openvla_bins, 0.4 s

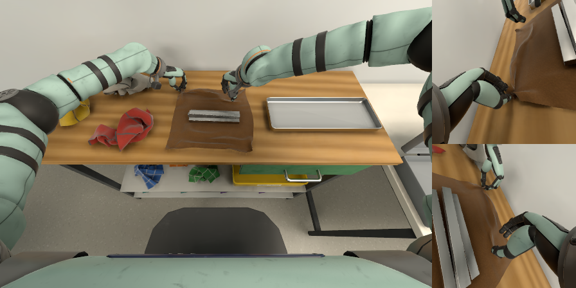R 48 -177 601, -1 45 89, -49 -78 39, 30, tips 13 18 104, 18 61 105, 3 61 105. L -142 -217 667, 2 45 89, -78 57 -27, 0, tips 13 -37 102, 19 -47 105, 4 -45 103. Base. Head 0 55. Camera 1354, 0 -47 -88

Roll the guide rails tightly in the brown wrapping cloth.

113 144 121 128 149 167 79 128 132 128 128 126 128 128 127 128 128 128 128 128 128 128 0 128 128 128 128 128 128 128 128 128 128 128 128 128 128
